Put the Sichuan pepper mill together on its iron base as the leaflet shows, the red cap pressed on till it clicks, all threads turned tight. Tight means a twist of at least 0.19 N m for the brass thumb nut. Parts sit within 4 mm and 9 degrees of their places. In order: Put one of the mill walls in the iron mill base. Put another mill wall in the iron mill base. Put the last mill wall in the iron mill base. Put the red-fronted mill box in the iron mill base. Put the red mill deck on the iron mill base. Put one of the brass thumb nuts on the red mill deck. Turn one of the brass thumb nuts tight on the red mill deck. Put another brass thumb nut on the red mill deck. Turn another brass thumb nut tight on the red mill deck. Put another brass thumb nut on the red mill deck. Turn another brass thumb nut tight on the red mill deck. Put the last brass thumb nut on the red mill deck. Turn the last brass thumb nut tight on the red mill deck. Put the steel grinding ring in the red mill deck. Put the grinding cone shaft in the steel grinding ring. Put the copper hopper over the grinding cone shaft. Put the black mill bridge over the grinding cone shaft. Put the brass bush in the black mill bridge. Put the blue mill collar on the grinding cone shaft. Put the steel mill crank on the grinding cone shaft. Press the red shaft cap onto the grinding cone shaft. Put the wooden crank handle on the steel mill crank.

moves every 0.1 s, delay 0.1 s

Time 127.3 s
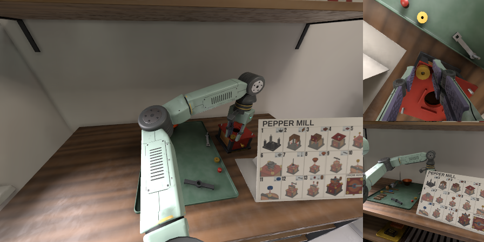C535 R562597361500600500438500578033e481559331

R499479499500498500500
R490479496500488500500
R479487494500476500500
R465497491499464500500e465490485
R455506488499455500500
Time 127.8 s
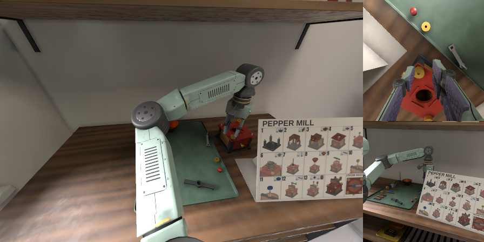C535 R556589359500600500420500561033e477555329

R450511486500450500500
R450512485500450500500
R450512485499451500500
R449513486499450500500
R449514486499450500500
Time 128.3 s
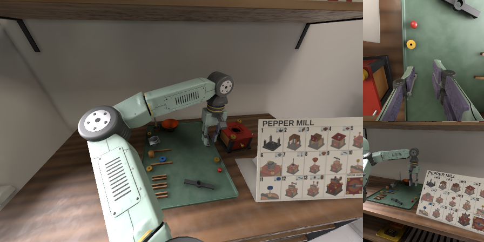C535 R529595351500600500404500473033e452551315

R450513485499450500500e463490457
R451513486499451500500e465503461
R450513486499450500500e467510462
R450513486500450500500
R450513486500450501500
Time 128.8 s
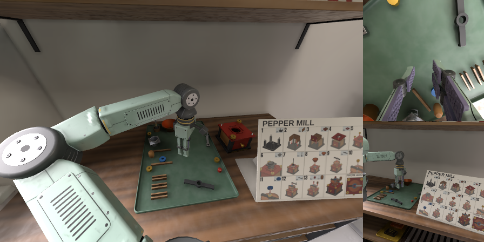C535 R502603343501600500466500406033e431551293

R450513485499451501500e477509458
R449513486499450500500e479513458
R451513486500451500500e485505456
R453512486500453501500e490497456
R463510489499463501500e494496466
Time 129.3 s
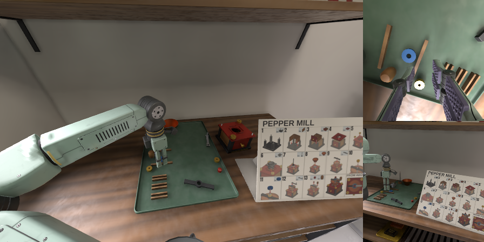C535 R475610336500600500556500417033e419554267

R473508493499473500500e498496476
R486504496500486500500e499498487
R496500498500495501500
hold
hold
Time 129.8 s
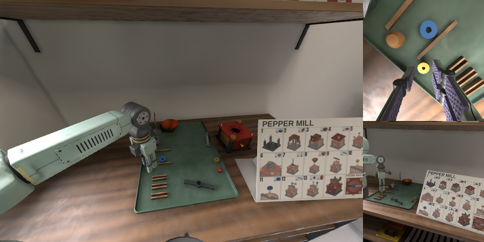C535 R465613333500600500581500441033e417553256

R500508500500501500500
R500515500
R500515500
R500511500
R500506500
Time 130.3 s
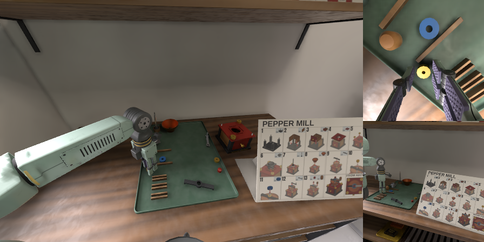C535 R465618333500600500580500440033e416555257

hold
hold
hold
R500500500500500500485
hold
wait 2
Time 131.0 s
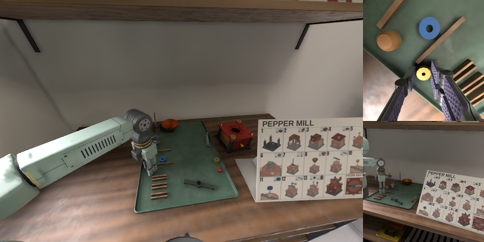C535 R465619333500600500580500440025e416555257

hold
hold
hold
hold
R500490500
R501480501500499500500
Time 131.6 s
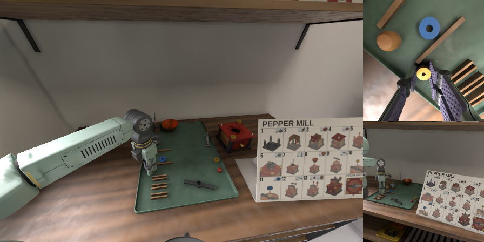C535 R465619333500600500580500440023e416555257

R508478508500493500500e504492510
R518480518500486500500e505499527
R532485529500480500500e511496544
R543489538500476500500e516499558
R549490540500473500500e523496561
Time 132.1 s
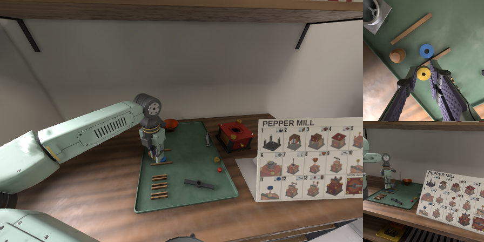C535 R475608342500600500592500461023e419552267

R552491538500472500500e527501559
R555490536501472500500e532498555
R556490533501473500500e537492549
R558489529501472500500e539498547
R559490525501472500500e542498542
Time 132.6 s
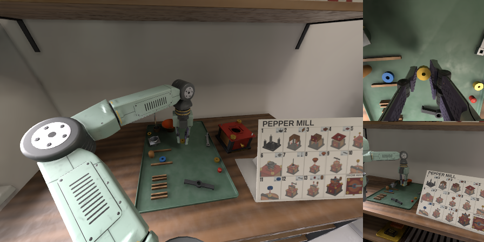C535 R505602362500600499599500512023e436550299

R561490521501473500500e545496537
R562489517501473500500e547500535
R565490514501472500500e550497530
R565491510501471499500e553491524
R566489505501471499500e553490518
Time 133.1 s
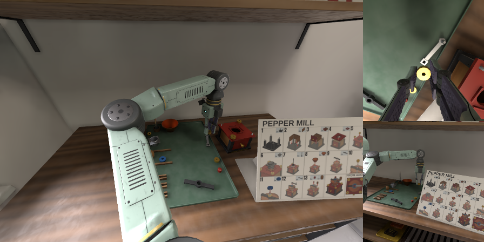C535 R539597372500600499580501560023e462549320

R565489502501472500500e554500518
R565490498501472500500e555503515
R565492494501472500500
R563495491501473499500
R559498489501475499500
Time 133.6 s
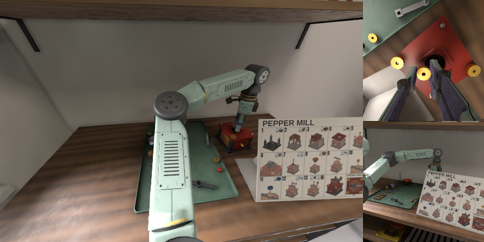C535 R574592371500600500538501592023e493547329

R545501490501480499500
R531502493500486499500
R515502497500493499500
R505501499
hold
